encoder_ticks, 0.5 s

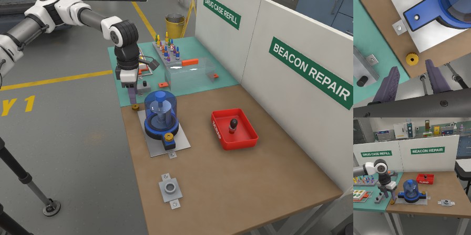R joints -47 102 85 117 77 89 -45, 657 -97 844, 0 0 -100, -44 -90 0, 46. Torso joints 507. Camera 481 -725 1322, 36 64 -68, 88 -48 1
1517,3211,3014,3383,2925,3061,1534,46,507

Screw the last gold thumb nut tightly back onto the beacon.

1518,3196,3042,3390,2950,3042,1524,46,507
